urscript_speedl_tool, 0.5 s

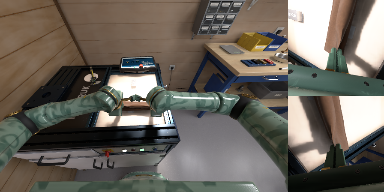R 54 431 303, 0 87 49, 3 -49 87, 2. L -124 432 310, 1 87 50, -2 50 -87, 2. Base. Head 0 49. Camera 1387, 0 75 66, 100 0 0

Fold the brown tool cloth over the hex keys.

speedl(in_tool([-0.001, -0.044, 0.014, -0.10, 0.00, 0.00]), a=5) # right
rq_move(244) # right
speedl(in_tool([0.000, 0.044, 0.012, 0.11, 0.00, 0.00]), a=5) # left
rq_move(255) # left
set_base([0.000, 0.000, 0.000])
set_head([0.00, 0.00])
